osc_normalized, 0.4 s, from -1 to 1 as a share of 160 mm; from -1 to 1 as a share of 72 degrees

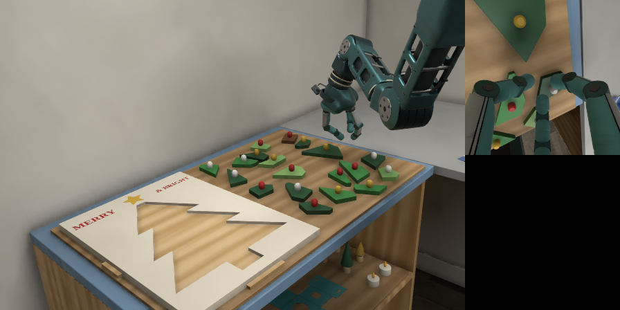R 475 -237 96, -3 -35 -94, -62 -73 29, 24, tips 0 -20 153, 17 10 152, -17 10 152. Base. Camera -279 785 566, 72 -58 -39, -64 -76 -6

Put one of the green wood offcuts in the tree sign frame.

[-0.208, 0.384, 0.030, 0.154, -0.061, -0.216, 0.68, 0.000, 0.000, 0.000, 0.000, 0.000, 0.000, 0.000, 0.000, 0.000, 0.000, 0.000, 0.000]
